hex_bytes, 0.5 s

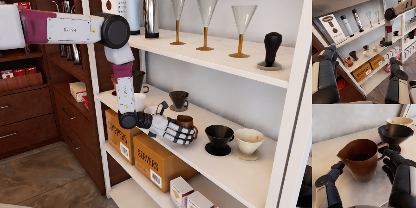R 97 491 890, 90 37 22, 24 0 -97, 96, tips 0 -58 145, 23 56 147, 0 56 147, -23 56 147. L -684 131 1024, 99 8 13, 9 41 -91, 126, tips 0 76 145, 23 -74 147, 0 -74 147, -23 -74 147. Camera 535, -1 39 92, 100 2 0

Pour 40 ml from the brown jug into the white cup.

7FA8078048008008005798008558018007A88008007A88008007A8800800800801800800800000800800800800800800800800800800800800
